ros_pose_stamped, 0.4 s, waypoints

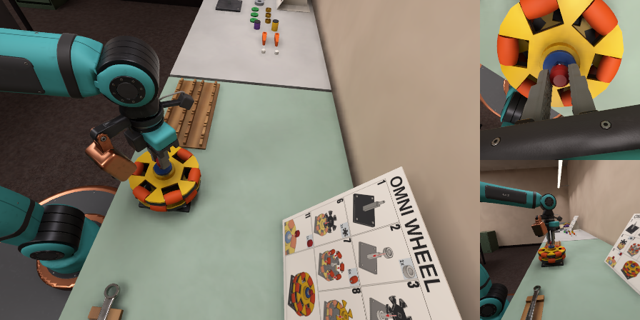R 424 73 131, 0 0 -100, 77 -64 0, 20. Camera 590 -260 581, 3 60 -80, 100 2 5
pose: {position: {x: 0.4244, y: 0.0725, z: 0.1311}, orientation: {x: -0.906, y: -0.423, z: 0.001, w: 0.001}}
gripper: {position: 0.0205}

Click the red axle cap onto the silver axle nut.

pose: {position: {x: 0.4250, y: 0.0729, z: 0.1345}, orientation: {x: -0.906, y: -0.424, z: -0.001, w: 0.001}}
gripper: {position: 0.0445}
